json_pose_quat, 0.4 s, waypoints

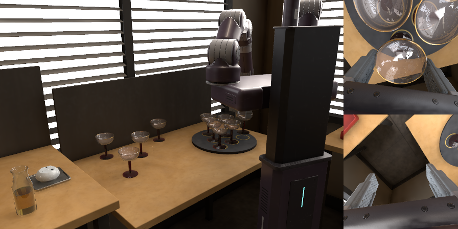R 313 -403 377, 0 0 -100, 9 100 0, 94. L 372 -124 151, 0 1 -100, 99 -14 0, 89. Base. Camera -914 740 597, 91 -32 -28, -34 -94 -2
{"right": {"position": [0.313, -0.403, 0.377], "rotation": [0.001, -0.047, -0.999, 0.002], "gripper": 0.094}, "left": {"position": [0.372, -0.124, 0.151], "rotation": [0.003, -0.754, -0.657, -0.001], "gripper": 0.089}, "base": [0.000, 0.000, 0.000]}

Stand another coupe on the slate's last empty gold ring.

{"right": {"rotation": [0.000, -0.047, -0.999, 0.003]}, "left": {"position": [0.372, -0.126, 0.120], "rotation": [0.001, -0.757, -0.653, 0.000], "gripper": 0.094}}
